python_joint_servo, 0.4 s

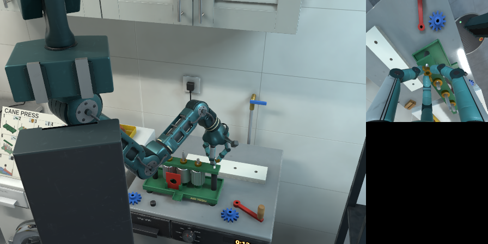R joints 58 27 91 -20 -82 -153, 313 -438 1031, 0 0 -100, -3 100 0, 13, tips 0 -14 151, 14 8 151, -12 7 151. Torso joints 828. Base. Camera -782 -109 1929, 83 -16 -54, -20 -98 -2
arm.servo_j([1.007, 0.466, 1.583, -0.341, -1.430, -2.665])
arm.gripper.move(0.013)
arm.move_thumb(0.000, -0.014, 0.151)
arm.move_index(0.014, 0.008, 0.151)
arm.move_middle(-0.012, 0.007, 0.151)
torso.move(0.828)
base.move(0.000, 0.000, 0.000)

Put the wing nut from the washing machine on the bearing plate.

arm.servo_j([1.005, 0.457, 1.558, -0.344, -1.400, -2.652])
arm.gripper.move(0.000)
arm.move_thumb(0.000, -0.005, 0.147)
arm.move_index(0.000, 0.000, 0.143)
arm.move_middle(0.001, 0.002, 0.144)
